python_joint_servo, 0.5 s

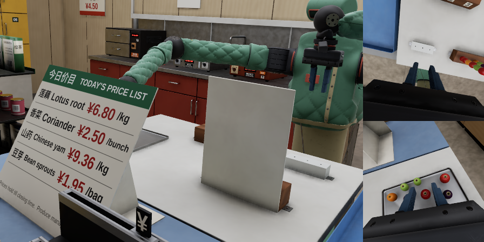R joints 102 61 -117 77 67 -38 -133, 987 -666 63, 68 -18 -71, -25 -97 0, 41. L joints 107 34 -90 102 -74 96 -121, 744 58 290, 0 0 -100, -16 -99 0, 28. Torso joints 610. Base. Camera 1923 207 476, -84 -46 -28, -49 87 5
right.servo_j([1.778, 1.073, -2.041, 1.350, 1.163, -0.665, -2.314])
right.gripper.move(0.041)
left.servo_j([1.875, 0.588, -1.574, 1.775, -1.298, 1.673, -2.105])
left.gripper.move(0.028)
torso.move(0.610)
base.move(0.000, 0.000, 0.000)

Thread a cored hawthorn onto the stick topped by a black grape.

right.servo_j([1.745, 1.068, -2.039, 1.342, 1.137, -0.640, -2.288])
left.servo_j([1.875, 0.587, -1.574, 1.774, -1.298, 1.673, -2.105])
